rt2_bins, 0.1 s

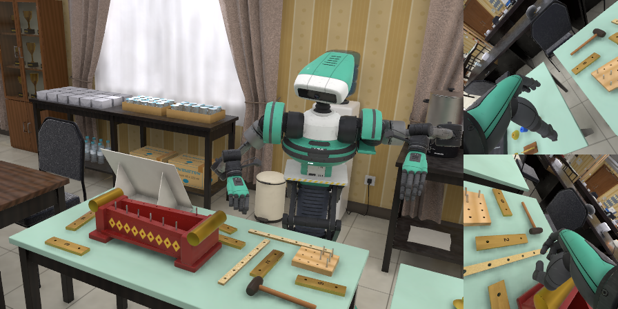R 472 -264 176, 7 2 -100, 89 45 7, 6, tips 17 32 106, 18 63 108, 6 43 74, -10 41 66, -22 40 59. L 437 300 320, 0 1 -100, -97 24 1, 96, tips 15 12 123, 21 -106 124, 4 -106 125, -13 -107 122, -28 -104 102. Base. Camera 1902 -36 867, -94 -18 -30, -20 98 4

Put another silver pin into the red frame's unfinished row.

0 130 146 126 128 128 132 239 128 128 128 128 128 128 128 128 128 128 128 128 128 128 128 128 128 128 128 128 128 0 128 128 128 128 128 128 128 128 128 128 128 128 128 128 128 128 128 128
